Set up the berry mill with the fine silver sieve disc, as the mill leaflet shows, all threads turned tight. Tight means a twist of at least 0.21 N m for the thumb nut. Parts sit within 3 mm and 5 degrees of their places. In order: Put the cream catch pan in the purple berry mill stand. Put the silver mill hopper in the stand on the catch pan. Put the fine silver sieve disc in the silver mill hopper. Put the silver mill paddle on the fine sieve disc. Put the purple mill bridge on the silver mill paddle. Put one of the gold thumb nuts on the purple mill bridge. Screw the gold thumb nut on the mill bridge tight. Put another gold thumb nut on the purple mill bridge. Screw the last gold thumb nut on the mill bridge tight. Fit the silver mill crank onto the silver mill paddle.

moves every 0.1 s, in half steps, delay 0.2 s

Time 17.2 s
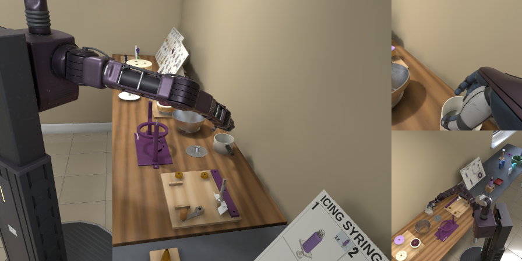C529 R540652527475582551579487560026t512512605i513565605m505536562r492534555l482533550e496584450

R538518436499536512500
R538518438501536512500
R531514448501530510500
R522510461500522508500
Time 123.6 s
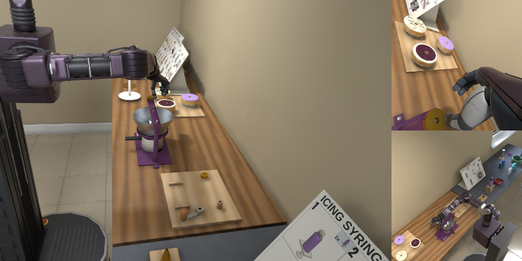C529 R470630551501600500566500575040t508517604i520570605m505571605r492534555l482533549e457571467

Rt505493500
Rt506496500
R496500501t507500500
R487500500t507502501
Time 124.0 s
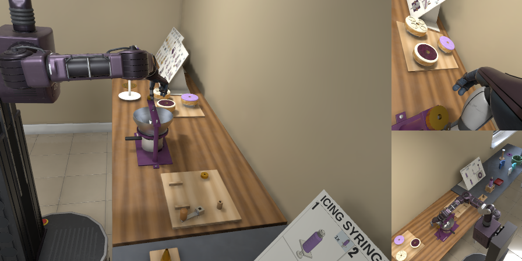C529 R469630551500600500566500576055t506503604i520570605m505571605r492534555l482533549e457571467

R479500502t507504501
R475498507t507505501
R476498516t508506501
R482498524t508508501
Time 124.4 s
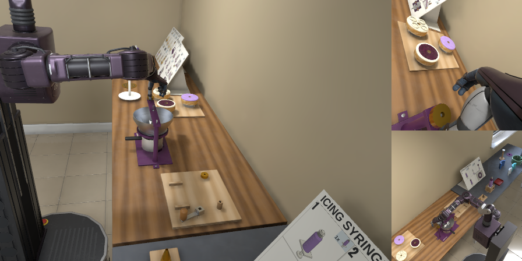C529 R467630550500600500566500575056t509502604i520570605m505571605r492534555l482533549e457571466

R492500527t507510500
R504500526t504511500
R512500521t500509500e494494519
R518500510t497506500e497496510
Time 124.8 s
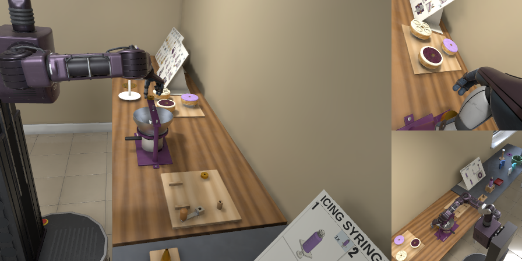C529 R464630553500600500565500576056t516502605i520570605m505571605r492534555l482533549e456572470

R520498502t495502500
R519500493t494500500
R517500486t494498500
R512500481t493496500
